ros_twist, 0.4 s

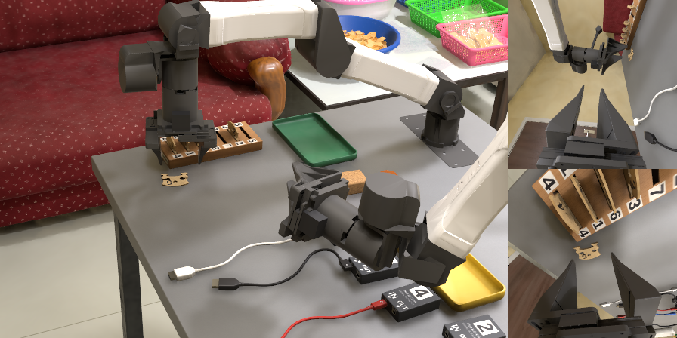R 562 -322 41, 5 13 -99, -97 25 -2, 62. L 459 -65 141, 43 -90 8, 21 1 -98, 28. Camera 890 871 797, -31 -79 -53, -94 35 2

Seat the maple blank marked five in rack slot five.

right_twist: {linear: {x: 0.028, y: 0.001, z: 0.007}, angular: {x: 0.01, y: -0.11, z: 0.01}}
right_gripper: {position: 0.062}
left_twist: {linear: {x: 0.000, y: 0.000, z: 0.000}, angular: {x: 0.00, y: 0.00, z: 0.00}}
left_gripper: {position: 0.028}
